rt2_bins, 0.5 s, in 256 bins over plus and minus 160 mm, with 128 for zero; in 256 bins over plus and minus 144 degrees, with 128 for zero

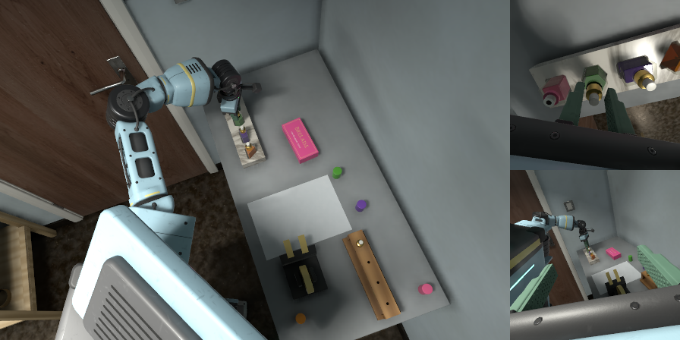R 379 -50 442, -15 99 -7, 99 15 -2, 110. L 109 750 96, -1 0 -100, -6 -100 0, 29. Base. Camera 365 127 1171, -14 36 -92, 99 11 -11

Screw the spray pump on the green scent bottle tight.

0 128 128 128 128 128 128 0 128 128 128 129 128 184 188 128 128 128
